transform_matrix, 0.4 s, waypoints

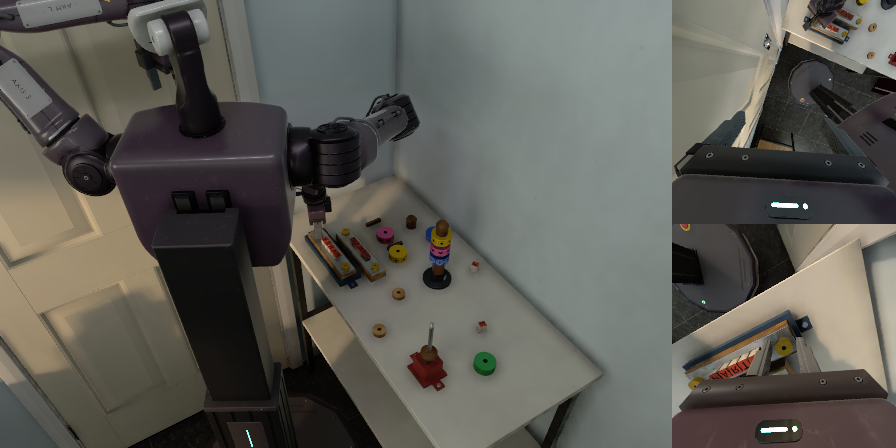R 429 -144 50, 1 -1 -100, 99 14 1, 34. L 323 140 584, 0 0 -100, -70 -71 0, 110. Base. Camera -788 -274 1227, 72 5 -69, 1 -100 -5
right matrix: -0.137 0.991 0.006 0.429 0.991 0.137 -0.006 -0.144 -0.007 0.005 -1.000 0.050; gripper: 0.034
left matrix: 0.711 -0.704 -0.004 0.323 -0.704 -0.711 0.001 0.140 -0.004 0.002 -1.000 0.584; gripper: 0.110
base: 0.000 0.000 0.000

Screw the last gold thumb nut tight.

right matrix: -0.308 0.951 0.006 0.429 0.951 0.308 -0.004 -0.143 -0.005 0.005 -1.000 0.051; gripper: 0.000
left matrix: 0.710 -0.704 -0.004 0.323 -0.704 -0.710 0.001 0.140 -0.004 0.001 -1.000 0.584
